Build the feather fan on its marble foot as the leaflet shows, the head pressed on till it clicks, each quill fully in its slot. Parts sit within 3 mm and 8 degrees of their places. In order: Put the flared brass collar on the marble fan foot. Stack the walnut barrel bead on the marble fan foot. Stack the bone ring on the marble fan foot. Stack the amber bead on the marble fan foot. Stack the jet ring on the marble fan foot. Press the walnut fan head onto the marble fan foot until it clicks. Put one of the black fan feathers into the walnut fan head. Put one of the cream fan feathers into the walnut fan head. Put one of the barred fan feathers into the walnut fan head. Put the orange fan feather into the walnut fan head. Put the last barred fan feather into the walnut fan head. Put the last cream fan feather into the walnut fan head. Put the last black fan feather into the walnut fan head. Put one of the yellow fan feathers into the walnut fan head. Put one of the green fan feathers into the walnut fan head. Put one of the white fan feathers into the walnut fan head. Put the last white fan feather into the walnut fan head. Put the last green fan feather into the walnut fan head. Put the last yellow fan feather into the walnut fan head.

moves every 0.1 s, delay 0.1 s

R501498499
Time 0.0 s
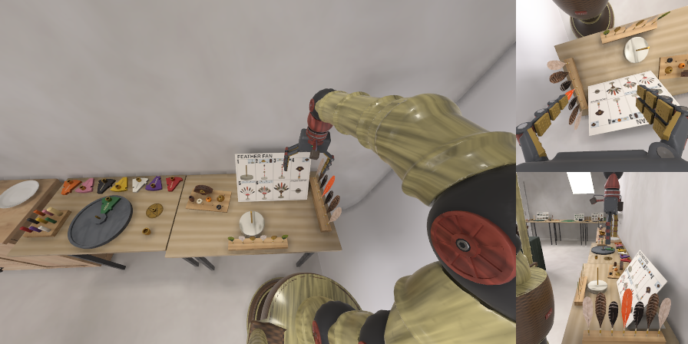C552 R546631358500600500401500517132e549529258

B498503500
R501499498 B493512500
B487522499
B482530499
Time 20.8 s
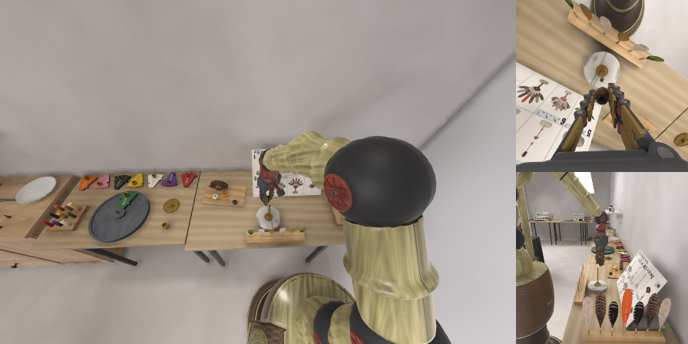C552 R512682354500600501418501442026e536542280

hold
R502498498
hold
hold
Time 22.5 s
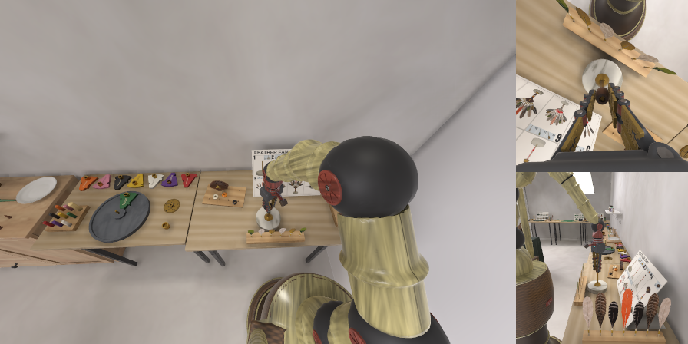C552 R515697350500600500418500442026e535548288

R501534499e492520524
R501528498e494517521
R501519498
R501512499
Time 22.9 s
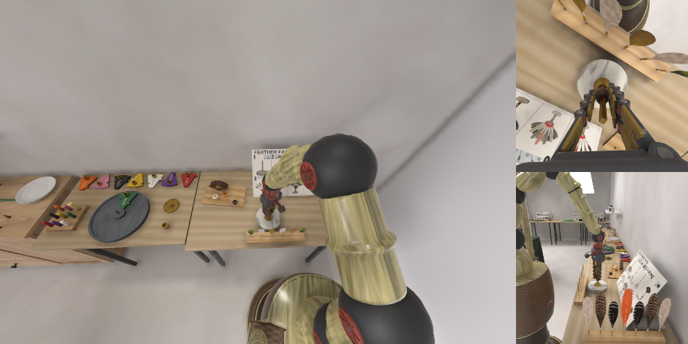C552 R516711349500600500418500442026e532554295

R501505499
R501501498500500500513
hold
hold
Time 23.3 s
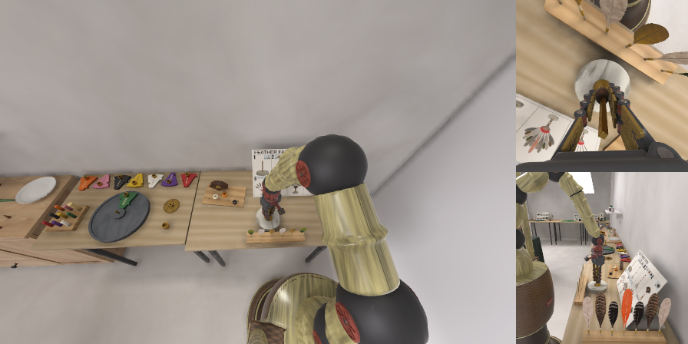C552 R516714349500600500418500442026e532555296

hold
hold
hold
hold
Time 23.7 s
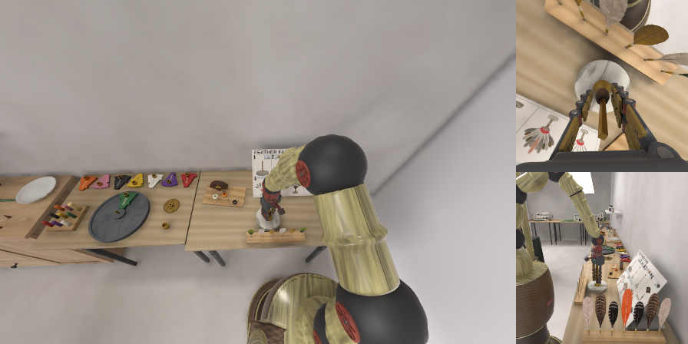C552 R516714349500600500418500442039e532555297

hold
R502490498500501500504
R503481495500504500500
R504471489501509500500
R504466482500514500500
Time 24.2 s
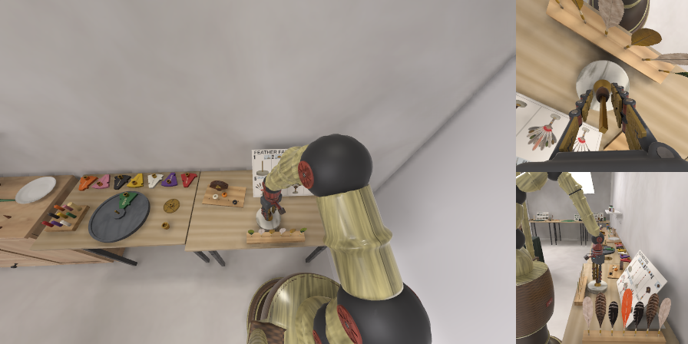C552 R516709348500600500416500446042e534550291

R500467481500518500500
R495473484500519500500
R489482489499520500500
R483489493499520500500
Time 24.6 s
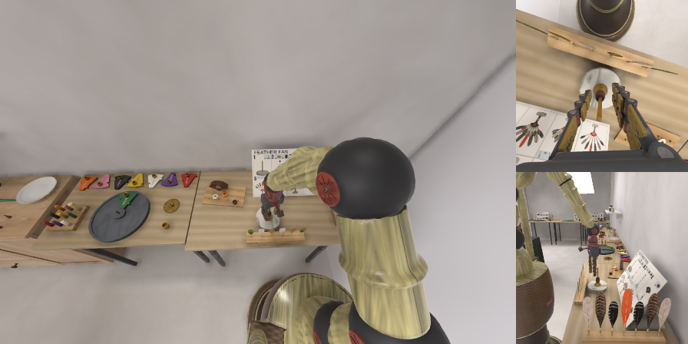C552 R515697342500600501405501469043e535543281

R478495498500520500500
R475498501500520500500
R473500505500520500500
R472502509500520501500
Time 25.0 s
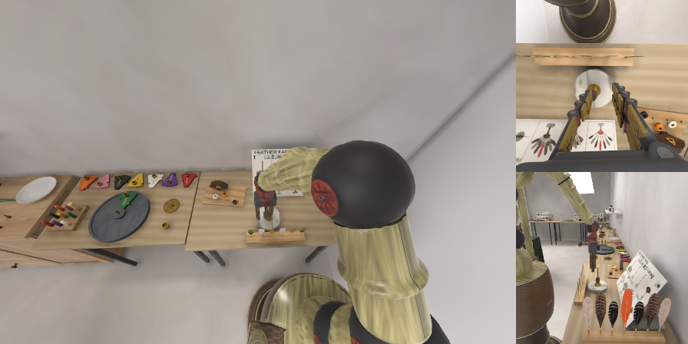C552 R506696341501600500400501498043e530544282

R471503512500520501500
R470504514500520501500
R470504516500520501500
R470504517501520501500
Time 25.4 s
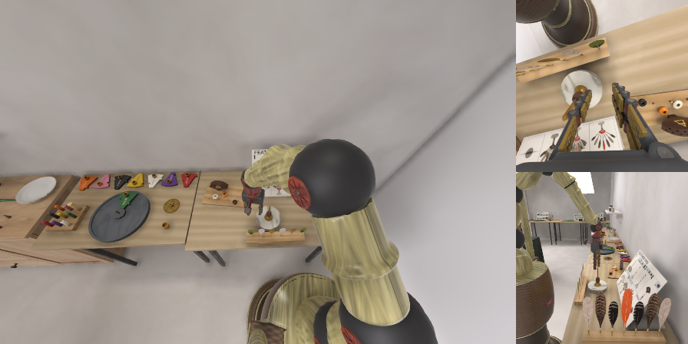C552 R493698347501600500404501528043e523549287

R470504518501520501500
R470504518501520501500
R470505519501520501500
R470505519501520501500
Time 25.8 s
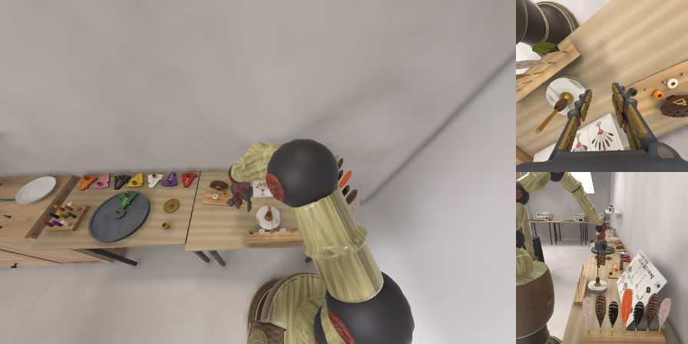C552 R480700355501600500416501555043e516555294

R470505519500520501500
R470504519501520501500
R470504518501520501500
R470504518501520501500
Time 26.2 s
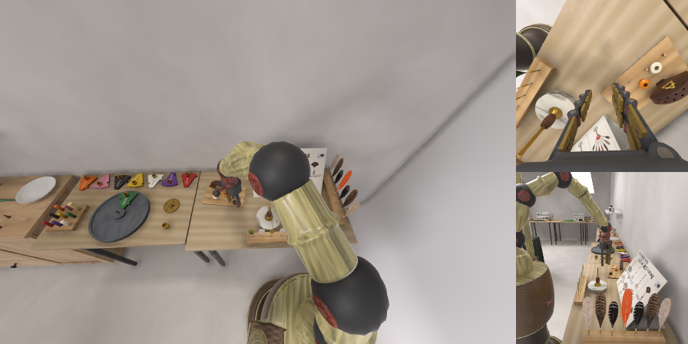C552 R467703363501600500436501577043e508562299

R470505519501520501500
R470506519501520501500
R470505519501520501500
R471505518500520501500
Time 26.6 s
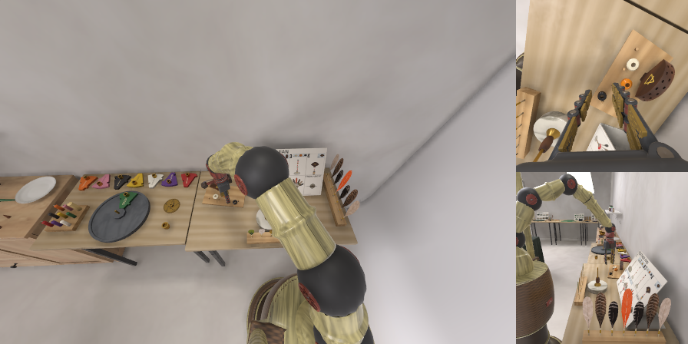C552 R454706372501600500461500592043e501571305

R472506518500519501500
R472507517501519501500
R475508515501519501500
R479508513501517501500
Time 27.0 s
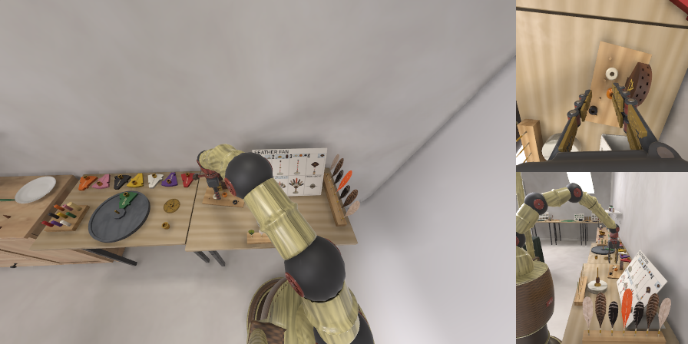C552 R442710379500600500489500599043e494582310

R487508508501511500500
R493507504501506500500
R499504500
hold
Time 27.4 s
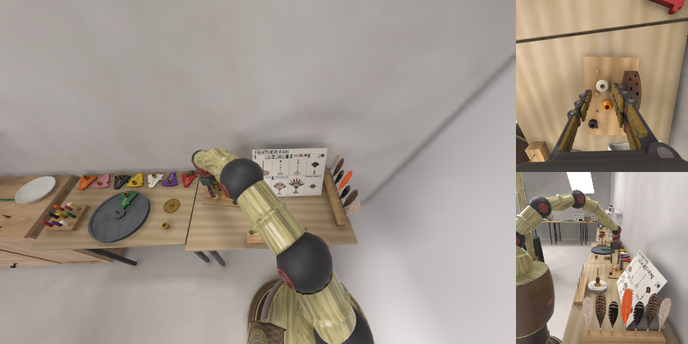C552 R437714383501600500504500600043e492587312

hold
hold
R500499499
hold
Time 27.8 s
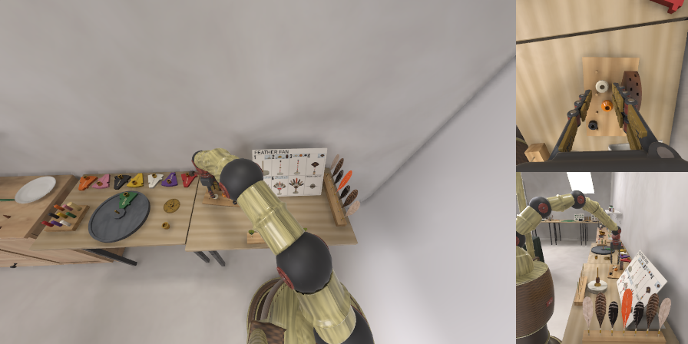C552 R437714383501600500504500600043e492587312

hold
hold
R501505498500501501500
R501513499500502501500
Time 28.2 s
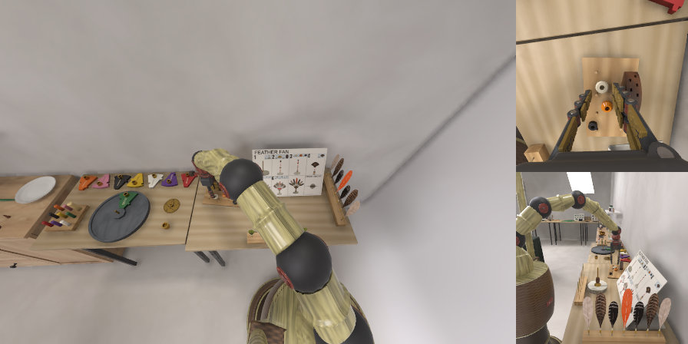C552 R437715383500600500504500600043e492587312

R501519499500503500500
R500518499
R500515499500501500500
R501511498
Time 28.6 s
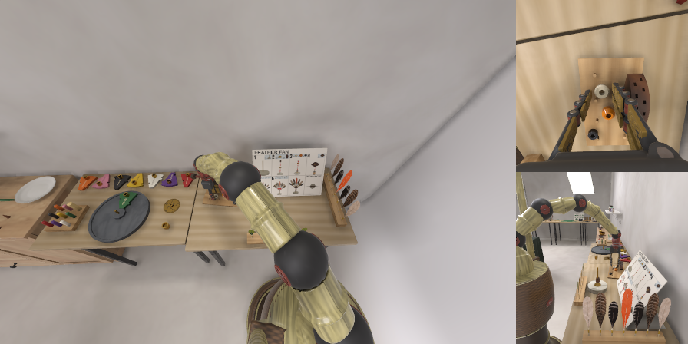C552 R437723383500600500507500600043e490593314

R501505499
hold
hold
R501498498501500500479
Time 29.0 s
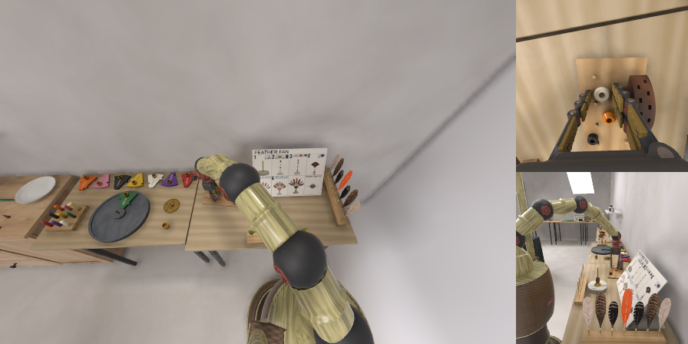C552 R437725383500600500507500600043e490594315

hold
hold
hold
hold
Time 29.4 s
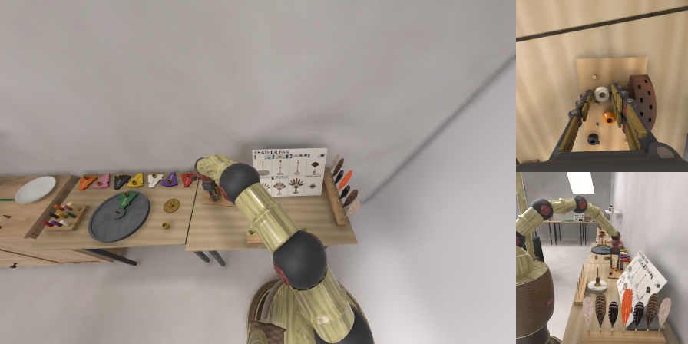C552 R437725383500600500507500600033e490594314

hold
hold
hold
hold
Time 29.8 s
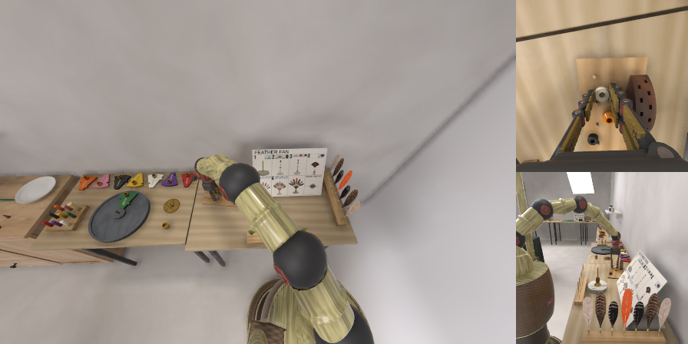C552 R437725383500600500507500600031e490594314

hold
R500492500
R499486500
R499481501
R501481499500499500500
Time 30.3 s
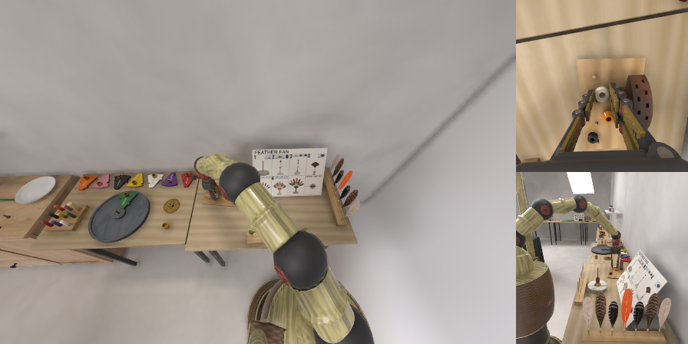C552 R436722383500600501507499600031e490591313

R509481494499494500500
R519481488499488500500
R529479484500484500500
R535478483500481500500
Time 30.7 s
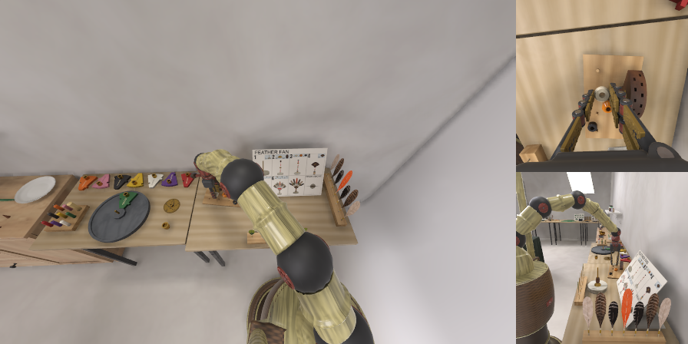C552 R441715380500600500495500600031e495582310

R538480484500480500500
R538482486499480500500
R539483487499481499500
R539483488500481499500
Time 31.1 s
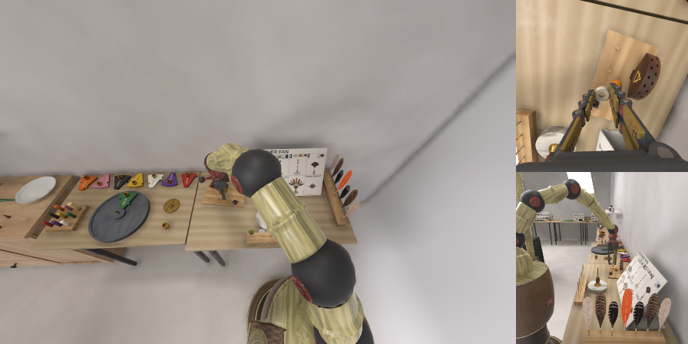C552 R456707375499600500467499594031e505570305

R540483488500480499500
R540482488499480499500
R540483488499480499500
R540484489500480499500
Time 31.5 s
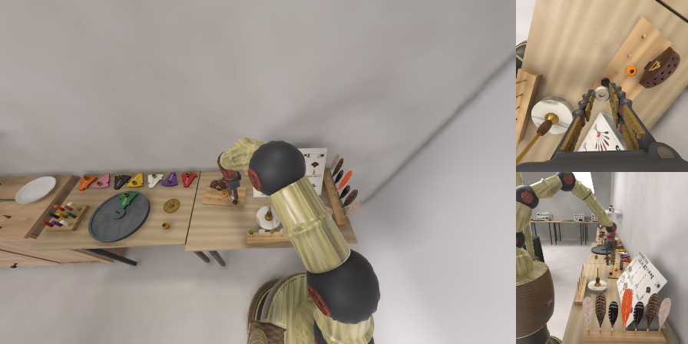C552 R473701370499600500442499581031e514560300

R540484489500480499500
R540483488500481499500
R540483488500481499500
R540483488500480499500
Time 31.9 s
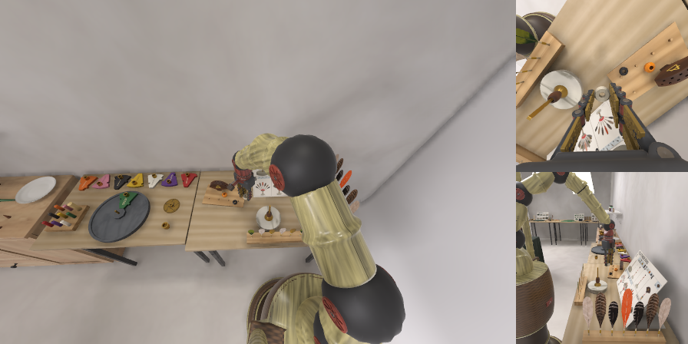C552 R489694365499600501421499561031e524552294

R540484487499480499500
R540484486499481499500
R539484485499481499500
R538485484500482499500
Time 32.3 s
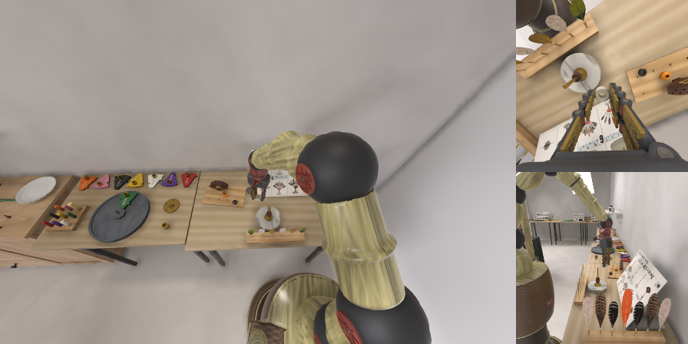C552 R505688360499600500407499536031e533546287

R530488486500485499500
R521491490499490499500
R511495495499495499500
hold
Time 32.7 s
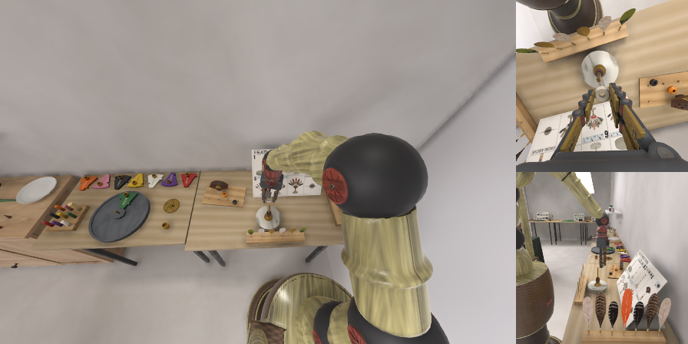C552 R516684356500600500402500518031e537543283

hold
hold
hold
R501498498
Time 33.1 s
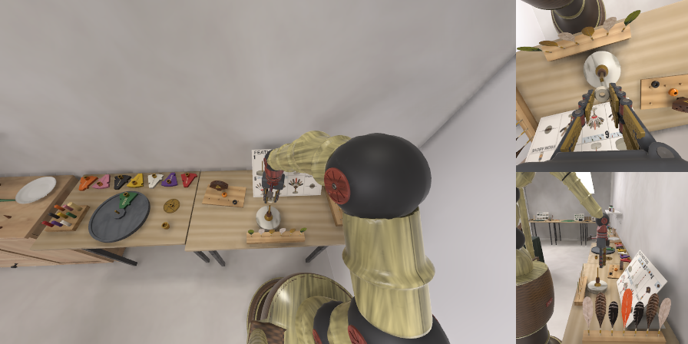C552 R517684356500600500401500517031e537543282

hold
hold
hold
R499498490
R498499482501500501500
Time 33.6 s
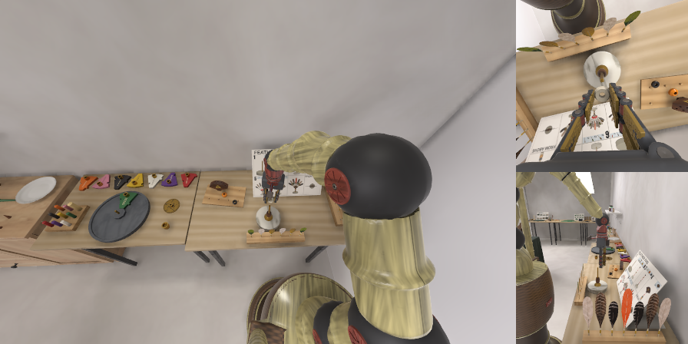C552 R517684355500600500401500517031e537542281

R498500481
R498502486
R499505494
R500508498
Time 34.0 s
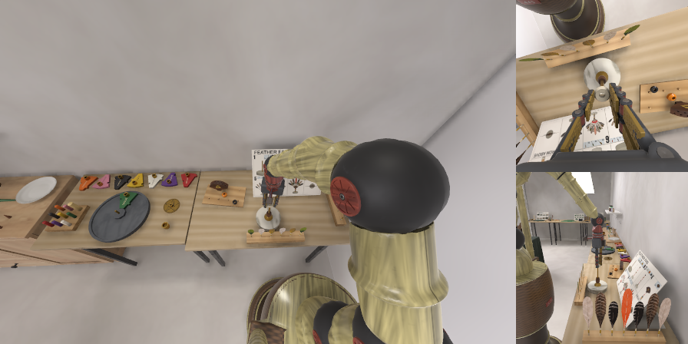C552 R515685350500600501401499517031e537541279

R501510499
R501512499
R501520498
R501528498
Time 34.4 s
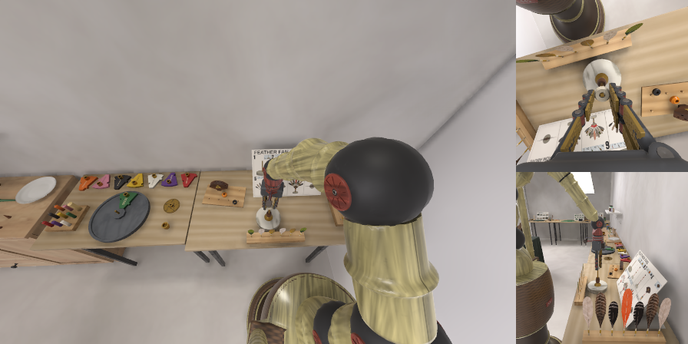C552 R515691349500600500401500517031e536544282

R501530499
R501526499
R501518499
R501511498
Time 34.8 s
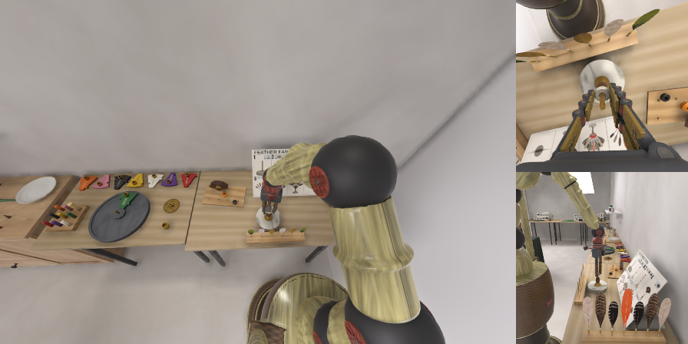C552 R515703349500600500401500517031e534550289

R501504498
R501500499501500500513
hold
hold
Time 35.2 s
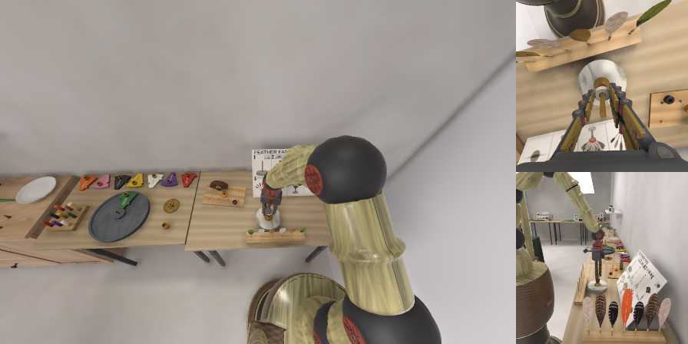C552 R515706349500600501401500517031e534550290

hold
hold
hold
hold
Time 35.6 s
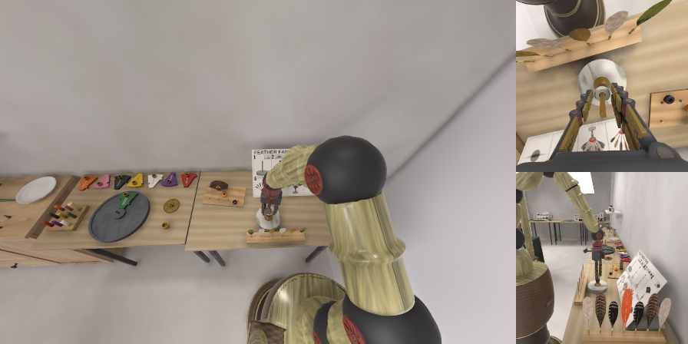C552 R515706349500600501401500517044e534550290

hold
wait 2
R501493500
R501489503500499500503
R500488512
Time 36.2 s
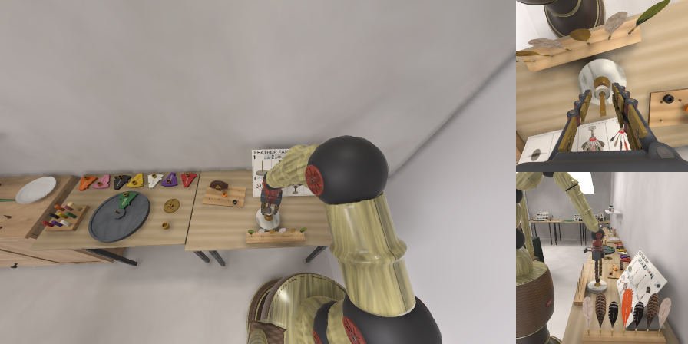C552 R515703350500600501401500517044e534549289

R497491521
R488495525499499501500
R478498525500499501503
R466501523
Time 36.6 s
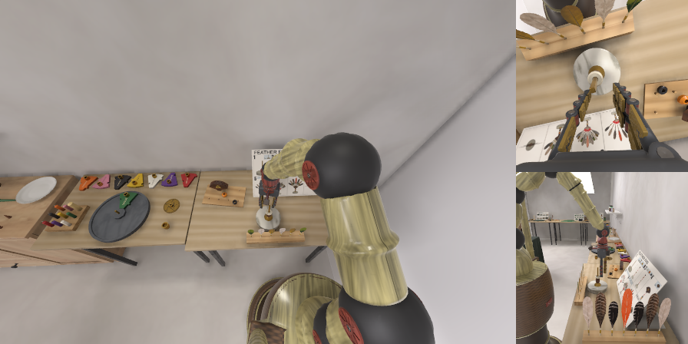C552 R510702360499600500401499515047e532552294

R457502522
R452503521500500500500
R451504520
R450505520
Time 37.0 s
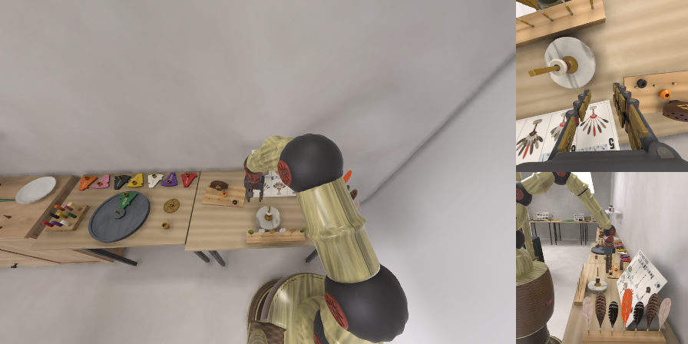C552 R491704369500600500401500516047e522559301

R450504520501501501500
R450505519
R450505519
R451506518
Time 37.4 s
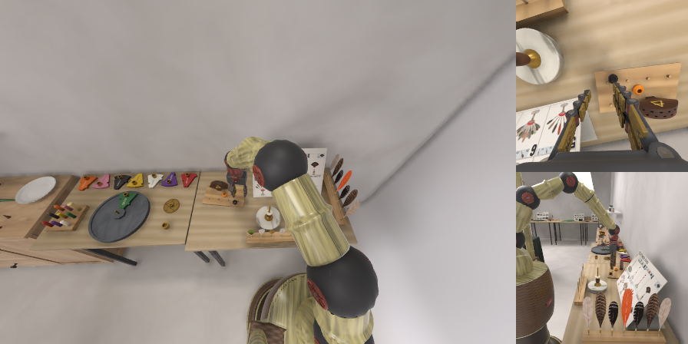C552 R470707378500600500401500516047e510569307

R452507518
R460508515
R469509512500501500500
R482508507
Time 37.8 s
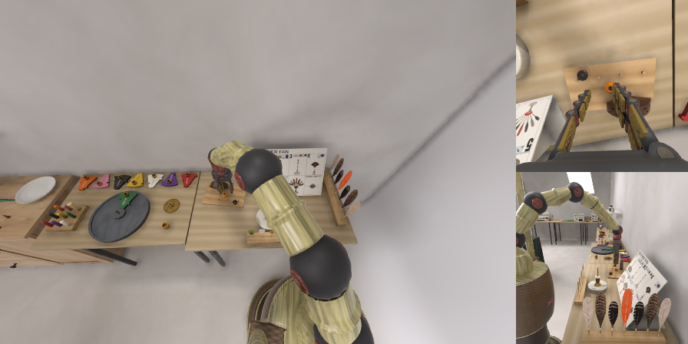C552 R453711384501600499401501517047e501580312

R492508502501500501500
R499503500
hold
hold
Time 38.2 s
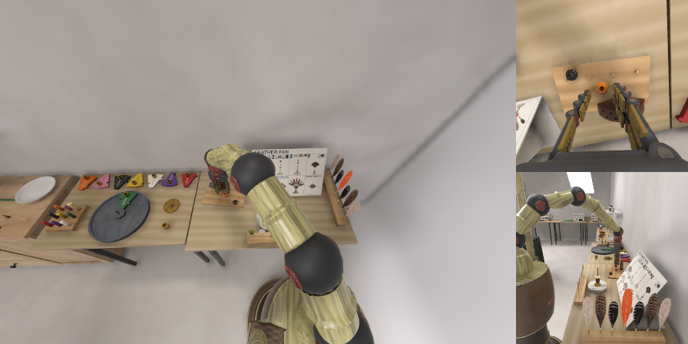C552 R450713385500600500401500517047e499582313

hold
hold
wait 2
R501506499
R502514499
